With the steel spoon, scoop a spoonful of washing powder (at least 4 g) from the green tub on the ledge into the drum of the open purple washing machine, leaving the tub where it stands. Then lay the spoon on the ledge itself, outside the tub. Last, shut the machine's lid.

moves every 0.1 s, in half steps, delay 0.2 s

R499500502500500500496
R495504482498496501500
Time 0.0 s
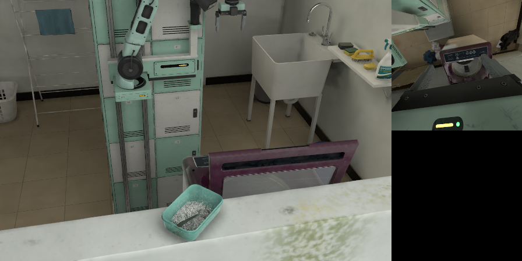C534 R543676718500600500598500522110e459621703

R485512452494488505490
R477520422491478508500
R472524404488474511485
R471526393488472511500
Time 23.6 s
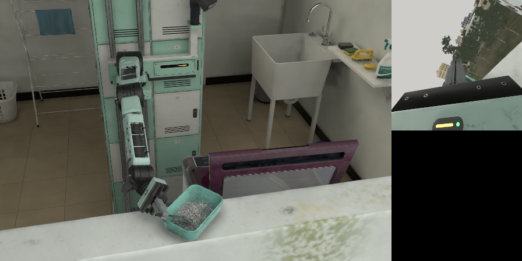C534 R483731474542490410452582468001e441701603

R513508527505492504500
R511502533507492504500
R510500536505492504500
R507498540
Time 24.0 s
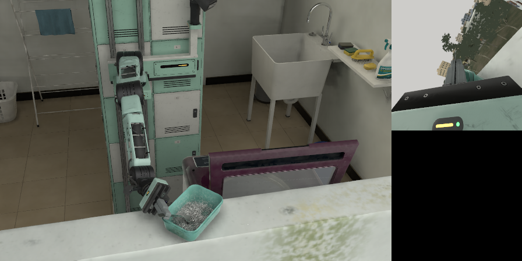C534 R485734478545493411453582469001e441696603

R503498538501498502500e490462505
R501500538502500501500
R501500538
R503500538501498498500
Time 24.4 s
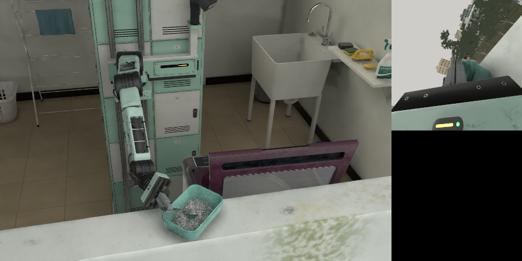C534 R485734486547495412453583470001e439687605

R506502537499496496500
R510502536498496493500
R513502535498494493500
R516500532498494493500
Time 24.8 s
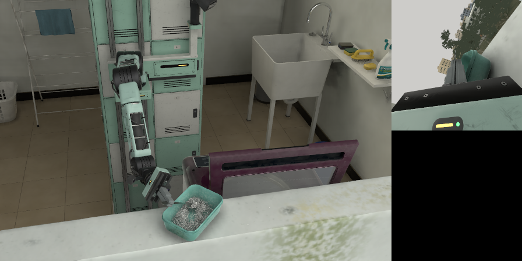C534 R486734493548493413456584469001e439682606

R513500527497496495500
R511500520502498494500
R504498514507500490500
R497498503513500483500
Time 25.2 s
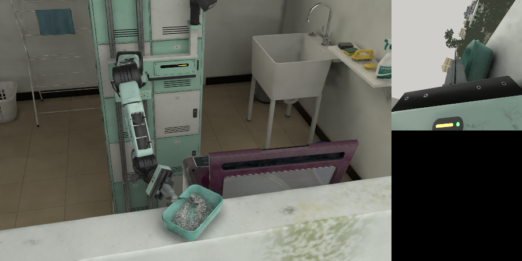C534 R489735498550490414461586467001e439681607

R491498495519498477500
R490498491523498471500
R491496489524500469500
R494494486524500469500
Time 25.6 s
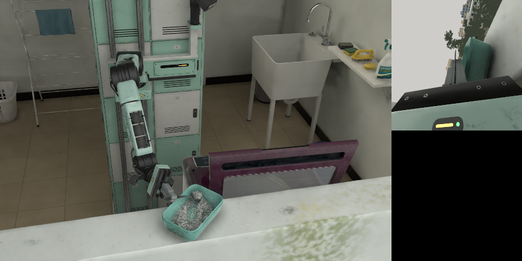C534 R488735497549493413475595479001e436681606

R494490484524500469500
R497484482523500471500e478502498
R499476481522500475500e477498499
R499468481516500480500
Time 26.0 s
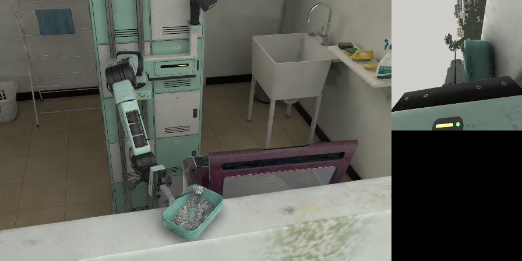C534 R486734494548498412497600495001e432681606

R500464485513500485500
R502474492507500492500
hold
hold
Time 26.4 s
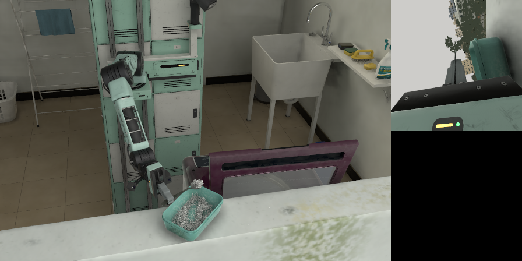C534 R486728490548501412508600505001e429680606

hold
hold
hold
Re510498501
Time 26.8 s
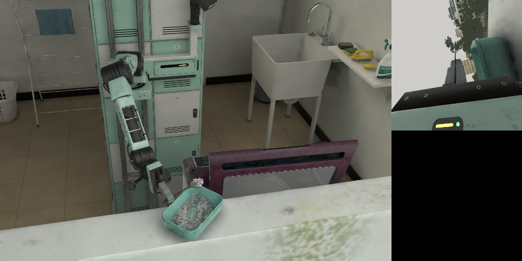C534 R486728490548501412508600505001e429680606

Re528492504
R501498504501500498500e544488507
Re554490508
R501496502e553492510
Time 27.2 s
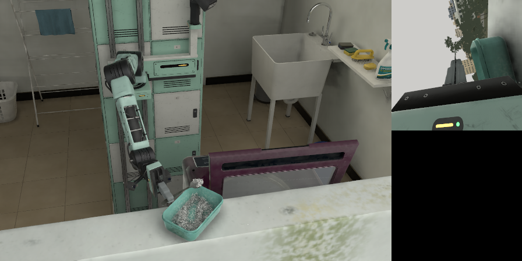C534 R486728490548501412508600505001e434678607

Re552496509
Re551498511
Re551502511
Re552506509
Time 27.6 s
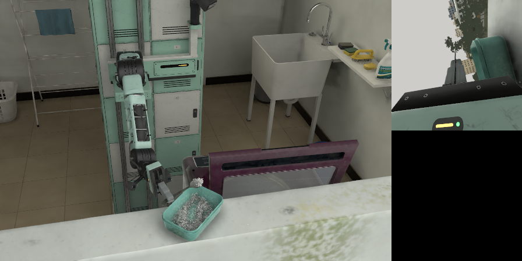C534 R486728490548500412509599505001e445677609

Re551508511
Re551512511
R498498506e547512512
R494502519e528498510
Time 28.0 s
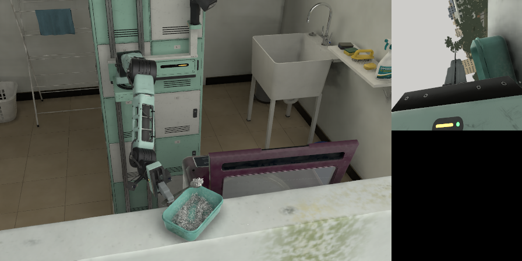C534 R486728490548501412509599505001e455678611

R490506535500498500500e514486510
R483512551e505474512
R483518566500496500500
R482524580498494499500
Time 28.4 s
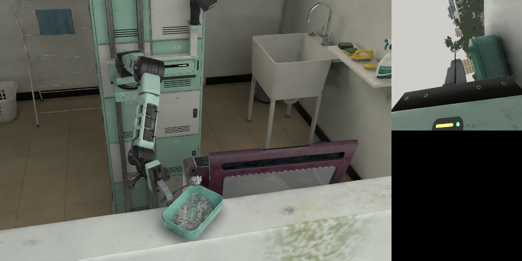C534 R484730496549501413508599505001e459676614

R485528592498492501500
R493534600499492502500
R505538604500490500500
R517542605500490500500
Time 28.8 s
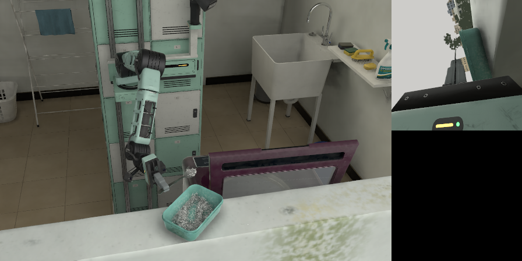C534 R481736514553500415508600505001e461670617

R526544604500490500500
R539546599498490499500
R549546594498490499500
R559548590500490500500
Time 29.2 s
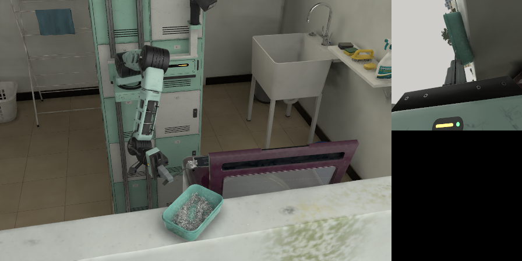C534 R486745534558500419507600506001e465669620

R562544585500490500500
R570546581500490500500
R573546576498490501500
R578546573500490500500
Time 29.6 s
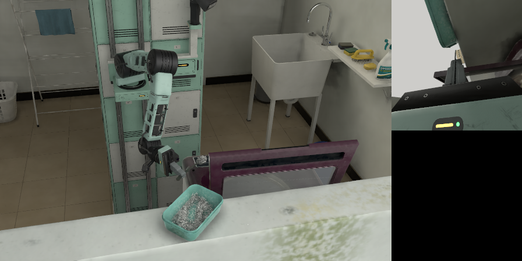C534 R498755551563500423507600506001e473674622

R579544571500492500500
R583544571500492500500
R585544567498490499500
R585544565500490500500
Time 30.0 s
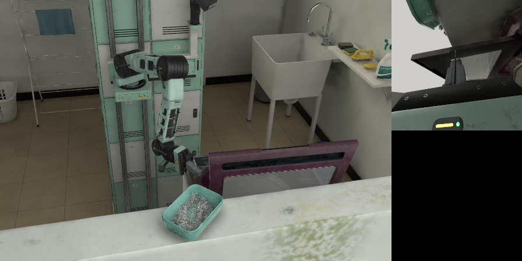C534 R515764566568500427506600506001e483681625

R582544562500492500500
R584542562499492502500e552540536
R580542559499492504500e551536540
R574538551501494511500
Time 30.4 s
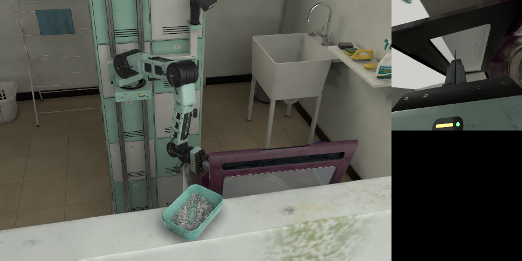C534 R532774578572500431505600506001e493690631

R565536540503496518500
R559530528503498526500
R553526520502498534500
R544522513505500539500
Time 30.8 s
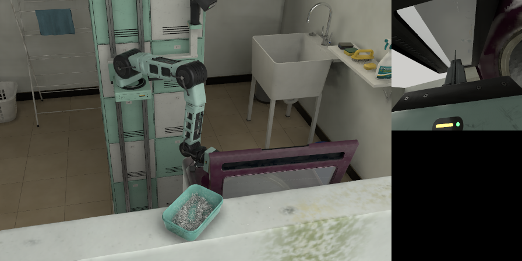C534 R546782586574509434494600507001e501692639

R536520511506502542500
R527516508507504540500
R519514508509504540500
R515510506509506540500
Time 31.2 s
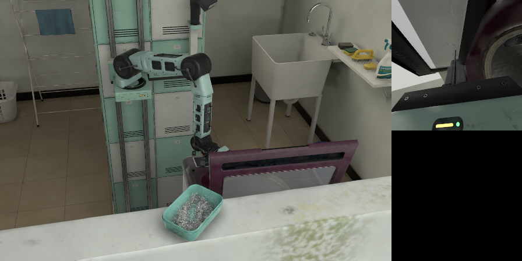C534 R555787588568532434466593511001e505685647

R513508504509508540500
R509510505511508541500
R507508504511508539500
R505506506511508539500
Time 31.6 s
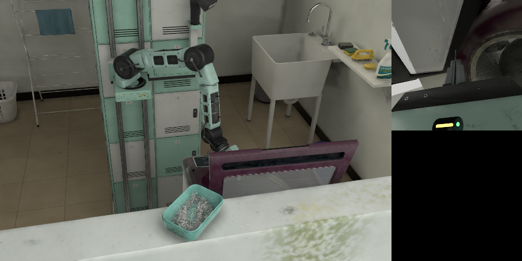C534 R557789589552554434442579519001e508679656

R503504505510510538500
R500502506509512540500
R500500506509512540500
R502496507510512536500
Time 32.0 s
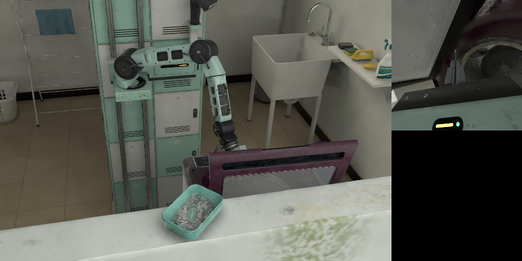C534 R558791589534569436426562527001e512679666

R503494505509512534500
R501494504507510531500
R497496503505508526500
R495496503502506515500
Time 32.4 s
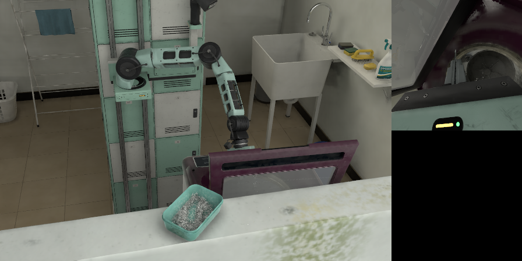C534 R559790590508579440415537537001e521697689

hold
hold
hold
hold
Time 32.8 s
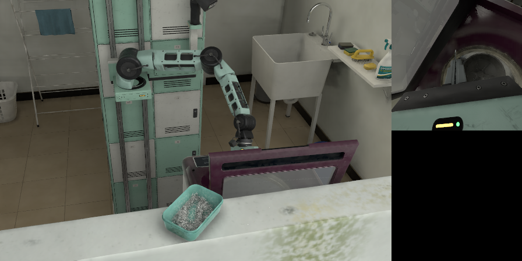C534 R559790590501580440414530540001e522701691

hold
R498500499
R494500498
hold
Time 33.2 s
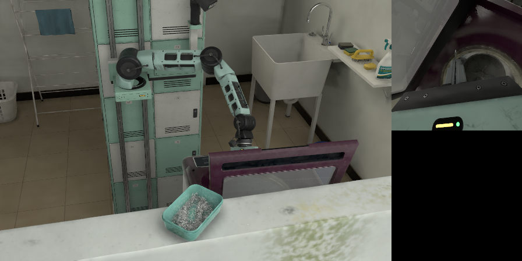C534 R558790590501580440414531540001e522701691

hold
hold
hold
R472488490499504498500
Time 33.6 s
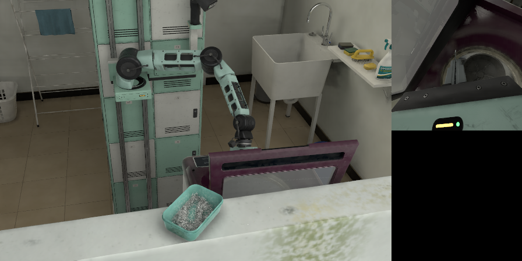C534 R558790590501580440414531540001e522701690

R445476475497506495500
R419466463494508492500e490442478
R409464461495510490500e484432470
R405462455495512490500e478428456
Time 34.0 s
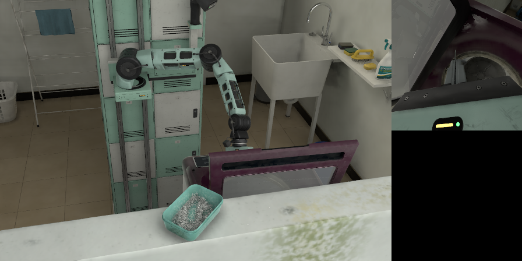C534 R548786585501579438416534542001e521694688

R403460453495512490500e470422441
R404460451493512489500
R403460448493512488500
R407460447493512488500
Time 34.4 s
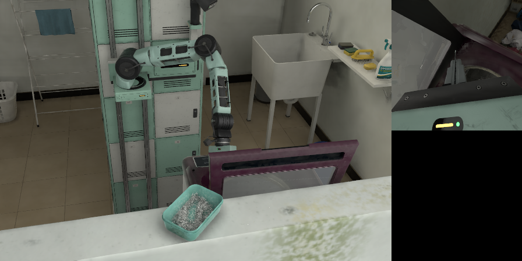C534 R529779575502576435423542547001e515678677

R406458445493512489500
R410460446495512490500
R409460442495512488500
R412460438493512488500
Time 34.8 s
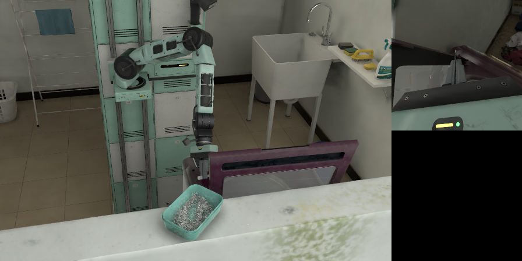C534 R510771564502573431431550552001e502664660

R412458436493512488500e417458429
R412458436493512489500e415464433
R414458433493512488500e418472440
R418460432493512488500e422480446
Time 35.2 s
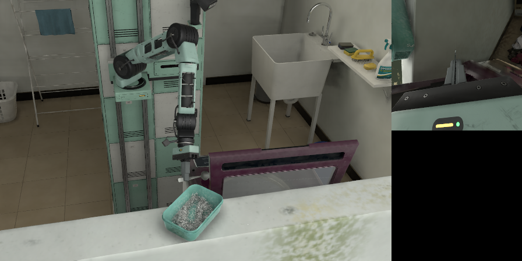C534 R491763551502569428440558555001e485655645

R419460428493512488500e423484450
R421462429493512488500e428490454
R423460423493512488500e430496456
R427462422493512488500e433502459
